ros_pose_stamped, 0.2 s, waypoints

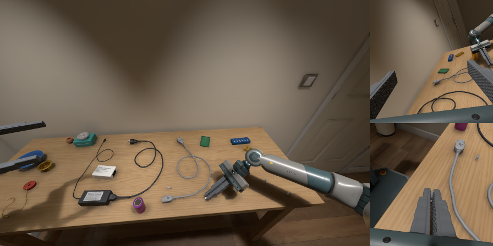R 415 -146 824, -24 75 -62, 96 29 -1, 5. L 497 426 1144, 37 -93 -7, -91 -34 -25, 128. Base. Camera 140 -8 1452, 79 -8 -61, -10 -99 0
right_pose: {position: {x: 0.4151, y: -0.1462, z: 0.8243}, orientation: {x: -0.537, y: -0.721, z: -0.256, w: 0.355}}
right_gripper: {position: 0.0048}
left_pose: {position: {x: 0.4970, y: 0.4259, z: 1.1439}, orientation: {x: 0.548, y: -0.485, z: 0.609, w: 0.307}}
left_gripper: {position: 0.1280}
base: {forward: 0.0000, left: 0.0000, turn_left: 0.000}

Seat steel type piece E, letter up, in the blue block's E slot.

right_pose: {position: {x: 0.4736, y: -0.1794, z: 0.8451}, orientation: {x: -0.570, y: -0.741, z: -0.192, w: 0.300}}
right_gripper: {position: 0.0000}
left_pose: {position: {x: 0.4970, y: 0.4260, z: 1.1439}, orientation: {x: 0.547, y: -0.485, z: 0.609, w: 0.307}}
base: {forward: -0.0001, left: 0.0001, turn_left: 0.000}
